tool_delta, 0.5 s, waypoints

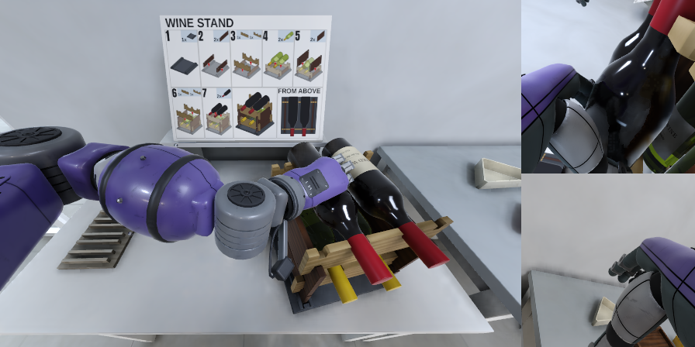R 441 118 215, 22 92 32, 52 -38 76, 96, tips 15 -12 123, 21 106 124, 4 106 125, -13 107 122. L 128 269 251, 27 69 67, -85 50 -17, 66, tips 15 -6 124, 21 -86 125, 4 -87 125, -13 -85 122. Base. Head 0 43. Camera 512, 0 68 73, 100 0 0

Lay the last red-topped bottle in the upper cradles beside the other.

R500500499500500500500 L500501500500500500503t500502500i500498500m500498500r500498500 B500500500
